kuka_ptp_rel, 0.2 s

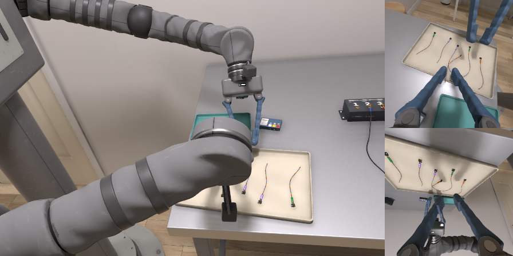R joints 55 32 -50 70 -115 98 70, 613 -126 87, -6 67 -74, -97 -23 -12, 26. L joints 64 16 -68 55 -103 73 -81, 669 -22 49, 5 -66 -75, -100 -7 0, 13. Camera 663 -581 548, -18 77 -61, 98 10 -15

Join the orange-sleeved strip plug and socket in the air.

R: PTP_REL {A1 -3.55, A2 1.72, A3 3.85, A4 3.03, A5 1.11, A6 -2.76, A7 7.57}
L: PTP_REL {A1 -0.07, A2 -1.48, A3 0.08, A4 -1.96, A5 0.23, A6 -0.48, A7 -0.47}
